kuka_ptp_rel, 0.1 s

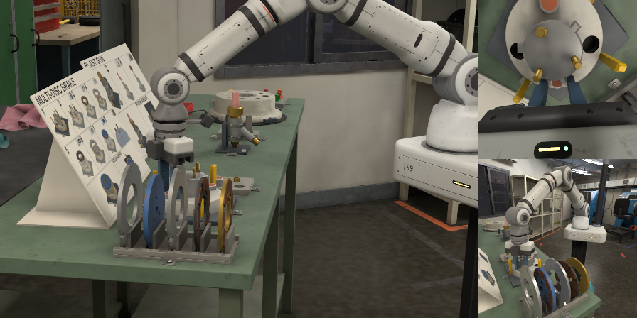R joints 18 56 71 0 53 -21, 701 -205 53, 1 -1 -100, -7 100 -1, 31. Torso joints 585. Base. Camera 1467 1197 545, -54 -80 -25, -83 55 2

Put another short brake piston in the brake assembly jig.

PTP_REL {A1 0.00, A2 -0.52, A3 0.44, A4 0.00, A5 0.09, A6 0.00}
GRIP(37.4)
